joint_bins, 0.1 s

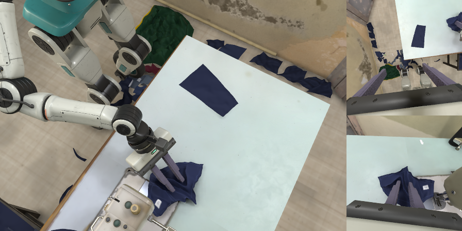R joints 34 42 -35 83 -151 62 -143, 640 -386 781, 60 -13 -79, -21 -98 0, 29. L joints 116 25 -89 89 -66 102 -113, 440 94 1107, 0 -1 -100, 0 -100 1, 128. Torso joints 341. Camera 730 -543 1677, -21 34 -92, 86 52 0

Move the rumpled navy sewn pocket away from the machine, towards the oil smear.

128 128 128 129 128 128 128 59 128 128 128 128 128 129 128 255 128
